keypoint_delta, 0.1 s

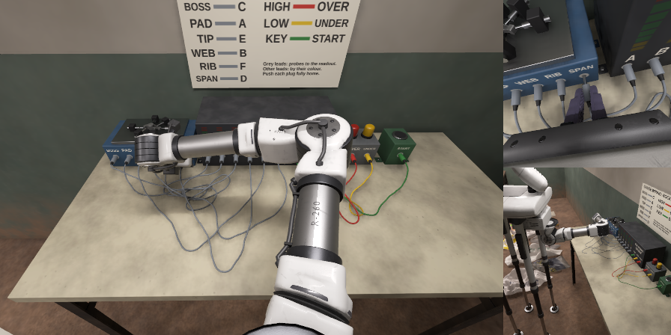R -218 502 551, 1 75 66, 100 -2 0, 13. Base. Head 20 44. Camera 1357, 0 69 72, 100 0 0

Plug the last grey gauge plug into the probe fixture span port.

R500500510512500500488500500 B500500500
